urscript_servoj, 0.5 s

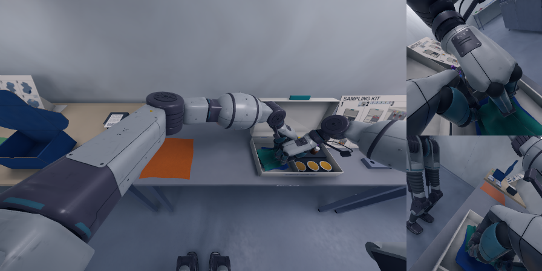R joints 74 81 -87 106 118 -57 -83, 477 -408 62, 0 0 -100, -1 100 0, 0, tips 19 47 154, 28 63 155, 6 63 154. L joints 86 -6 -99 71 86 -42 -14, 564 -413 63, 0 0 -100, -1 100 0, 0, tips 20 -48 154, 31 -62 155, 6 -62 153. Torso joints 547. Base. Head 0 50. Camera 135 0 671, 64 0 -77, 0 -100 0
servoj([1.2919, 1.4092, -1.5190, 1.8480, 2.0675, -0.9883, -1.4462]) # right
rq_move(255) # right
set_thumb([0.019, 0.047, 0.154]) # right
set_index([0.028, 0.063, 0.155]) # right
set_middle([0.006, 0.063, 0.154]) # right
servoj([1.5093, -0.1131, -1.7240, 1.2427, 1.5007, -0.7381, -0.2409]) # left
rq_move(255) # left
set_thumb([0.020, -0.048, 0.154]) # left
set_index([0.031, -0.062, 0.155]) # left
set_middle([0.006, -0.062, 0.153]) # left
set_torso([0.547])
set_base([0.000, 0.000, 0.0000])
set_head([-0.0003, 0.8731])

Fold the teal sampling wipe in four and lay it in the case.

servoj([1.2900, 1.4102, -1.5193, 1.8428, 2.0702, -0.9884, -1.4538]) # right
set_thumb([0.025, 0.075, 0.142]) # right
set_index([0.029, 0.044, 0.147]) # right
set_middle([0.007, 0.056, 0.150]) # right
servoj([1.4941, -0.1179, -1.7059, 1.2335, 1.4815, -0.7512, -0.2453]) # left
set_thumb([0.025, -0.076, 0.142]) # left
set_index([0.029, -0.044, 0.147]) # left
set_middle([0.007, -0.056, 0.150]) # left
set_base([0.000, 0.000, -0.0002])
set_head([-0.0016, 0.8731])
